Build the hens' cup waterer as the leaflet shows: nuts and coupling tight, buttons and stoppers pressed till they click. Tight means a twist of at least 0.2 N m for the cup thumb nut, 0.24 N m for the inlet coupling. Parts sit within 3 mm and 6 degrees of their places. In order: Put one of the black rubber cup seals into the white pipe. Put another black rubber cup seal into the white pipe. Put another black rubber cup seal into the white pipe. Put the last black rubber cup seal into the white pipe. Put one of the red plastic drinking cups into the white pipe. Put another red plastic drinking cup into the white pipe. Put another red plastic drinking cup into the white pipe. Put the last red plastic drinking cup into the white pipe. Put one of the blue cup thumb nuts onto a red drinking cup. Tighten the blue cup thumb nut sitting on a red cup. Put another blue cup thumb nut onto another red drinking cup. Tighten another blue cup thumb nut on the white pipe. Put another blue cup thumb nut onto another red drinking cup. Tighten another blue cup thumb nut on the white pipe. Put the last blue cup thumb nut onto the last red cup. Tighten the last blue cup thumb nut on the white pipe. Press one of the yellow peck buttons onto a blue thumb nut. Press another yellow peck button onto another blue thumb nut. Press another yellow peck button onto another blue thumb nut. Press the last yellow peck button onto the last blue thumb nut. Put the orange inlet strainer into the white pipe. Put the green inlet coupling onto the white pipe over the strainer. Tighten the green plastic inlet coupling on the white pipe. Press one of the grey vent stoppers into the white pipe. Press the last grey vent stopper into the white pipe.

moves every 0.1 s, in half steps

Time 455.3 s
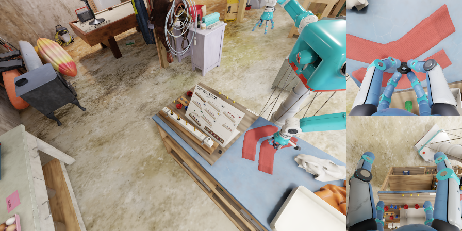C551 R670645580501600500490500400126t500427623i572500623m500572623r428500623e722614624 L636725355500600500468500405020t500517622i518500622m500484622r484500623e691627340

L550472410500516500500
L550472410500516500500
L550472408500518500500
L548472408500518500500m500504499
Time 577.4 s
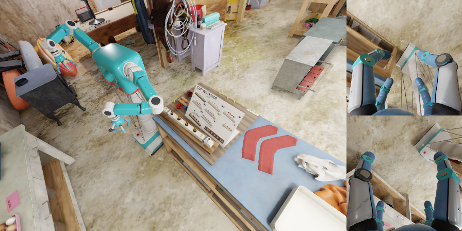C551 R246650539500600499571499429126t500427623i572500623m500572623r428500623e262596609 L380704400500600500416500445068t500541623i540500623m500459623r460500623e451662408

L502498500 B469483424
R498498498 L500498500 B472482429
B475482434
R502498498 B479481440
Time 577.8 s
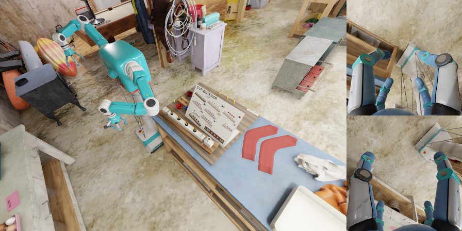C551 R256650560500600499561499421126t500427623i572500623m500572623r428500623e281596628 L373704406500600500410500456068t500541623i540500623m500459623r460500623e445661406

B484480446
L500498500 B488480451
R496498498500498500500 B492480459
B496479468
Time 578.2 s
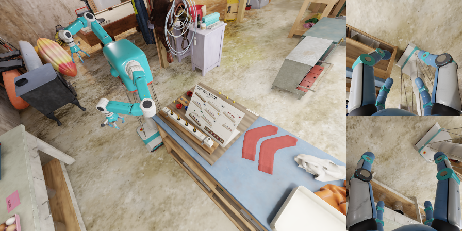C551 R263650572500600499555499417126t500427623i572500623m500572623r428500623e293595638 L367704409499600500407499463068t500541623i540500623m500459623r460500623e438661403

B497479485
L500500498 B492478502
R502498498 L504498500500498500500 B484478516
B476480518
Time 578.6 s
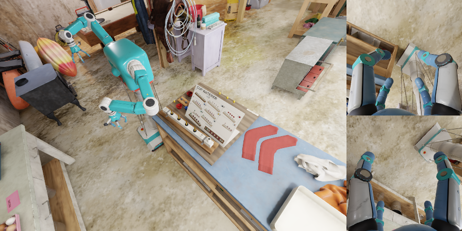C551 R264650569500600500559499419126t500427623i572500623m500572623r428500623e292595637 L376705411500600500409500459068t500541623i540500623m500459623r460500623e448661409

L508494506 B469482523
B462483533
R500498500 L502498500 B457485541
R502498500 B453486548
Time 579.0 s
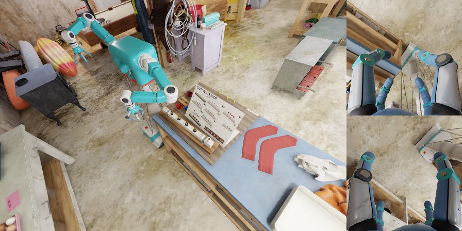C551 R272650564500600499570500428126t500427623i572500623m500572623r428500623e290595634 L404705423500600500415500447068t500541623i540500623m500459623r460500623e480661434

B450489552
B448492554
R500498500 L500498500 B448494557
B450495561
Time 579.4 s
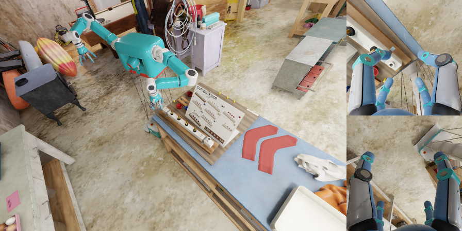C551 R287650558500600499584500445126t500427623i572500623m500572623r428500623e290595631 L447705450500600500429500429068t500541623i540500623m500459623r460500623e515661473

B453497560
B457498557
B463499552
B470500544
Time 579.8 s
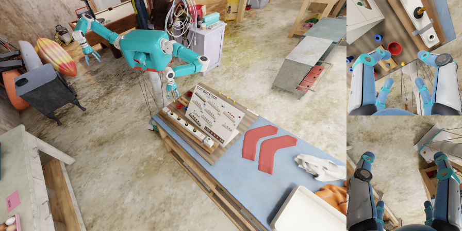C551 R300650555500600499592500460126t500427623i572500623m500572623r428500623e290595627 L476704476500600500442499418068t500541623i540500623m500459623r460500623e539661510

B478500534
R498498498 B486501523
hold
L496498496
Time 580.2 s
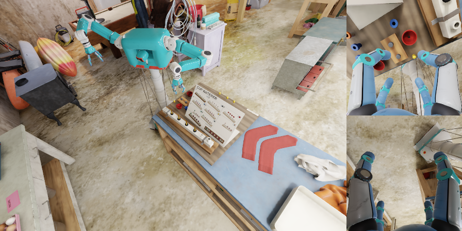C551 R305650554500600499594500466126t500427623i572500623m500572623r428500623e290595625 L486705486500600499447499415068t500541623i540500623m500459623r460500623e546661524

R498500498
R500498502
hold
hold
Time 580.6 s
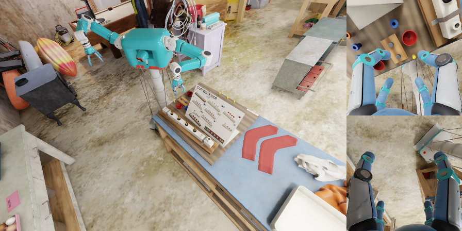C551 R305650554500600499594499467126t500427623i572500623m500572623r428500623e290595625 L486705486500600500448500415068t500541623i540500623m500459623r460500623e546661524

hold
hold
L513514517500492500500 B500500500
L528532537500482500500
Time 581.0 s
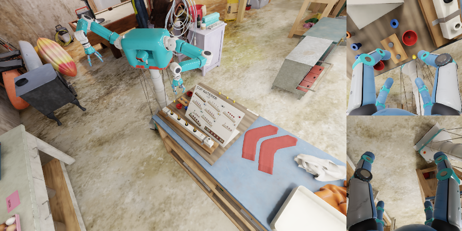C551 R304650553500600500594499467126t500427623i572500623m500572623r428500623e290595625 L487706487500600500450500413068t500541623i540500623m500459623r460500623e547661526

L540548554500474500500
L547558564500466500500
L551564568500462500500
L551564568500462500500e531496585
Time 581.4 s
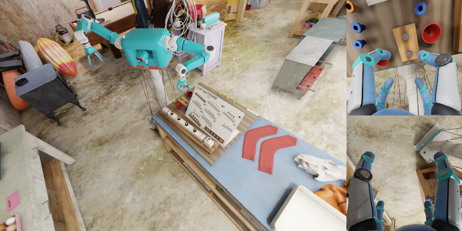C551 R305650553500600500594499467126t500427623i572500623m500572623r428500623e290595625 L497719500500600500472500404068t500541623i540500623m500459623r460500623e556658541

L551562568500464500500
L549560566500464500500
L538550554502470500500
L528534539502478500500
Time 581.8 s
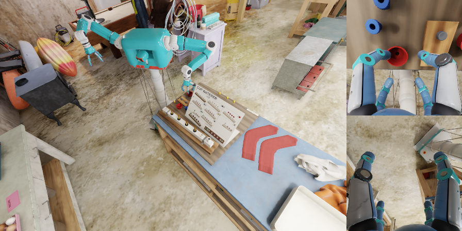C551 R305650553500600499594500467126t500427623i572500623m500572623r428500623e290595625 L507731514500600500498500400068t500541623i540500623m500459623r460500623e560659559

L515516519
L506504506500498498500
hold
L498498500500500500500
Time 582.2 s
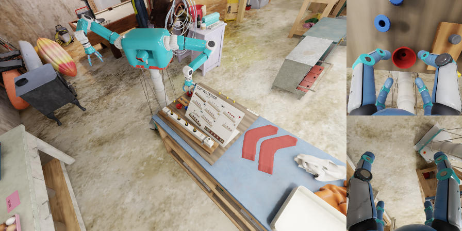C551 R305650553500600499594499467126t500427623i572500623m500572623r428500623e290595625 L509734516500600500503500400068t500541623i540500623m500459623r460500623e560659562

L500500502
L502512502
L502524502
L502530500
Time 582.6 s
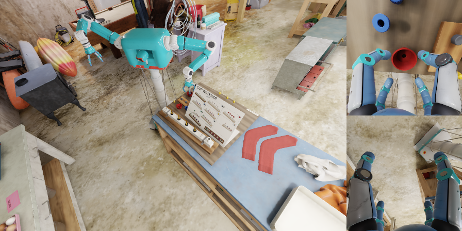C551 R305650553500600499594499467126t500427623i572500623m500572623r428500623e290595625 L509737517500600500503500400068t500541623i540500623m500459623r460500623e560661562

L502534500
L500532500
L500526502
L500514502
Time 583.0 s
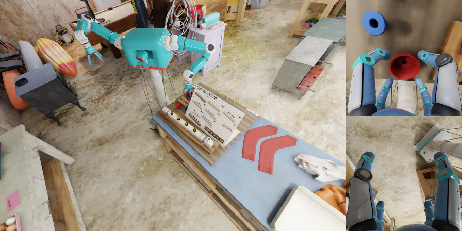C551 R305650553500600499594499467126t500427623i572500623m500572623r428500623e290595625 L509744517500600500503500400068t500541623i540500623m500459623r460500623e559666563

L500502500
hold
hold
hold
